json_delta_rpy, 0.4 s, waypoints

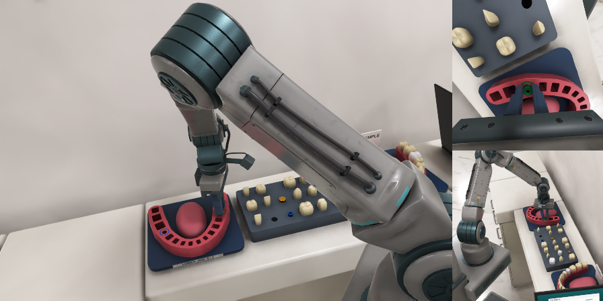R 523 -109 64, 0 -1 -100, -44 90 -1, 17. Base. Camera 78 379 627, 54 -66 -52, -81 -58 -11

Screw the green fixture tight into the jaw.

{"arm": {"position": {"x": 0.2, "y": 0.4, "z": -0.1}, "rotation": {"roll": 0.0, "pitch": 0.0, "yaw": 2.7}, "grip": 0.29}}
